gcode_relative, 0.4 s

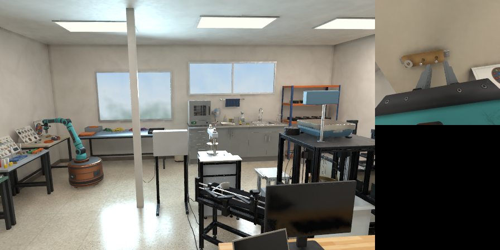R 696 -499 94, 0 0 -100, 19 98 0, 30. Base. Camera -508 4426 897, -33 -93 -16, -94 33 -1

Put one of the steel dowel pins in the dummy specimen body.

G91 G1 X-0.3 Y-0.2 Z-4.1
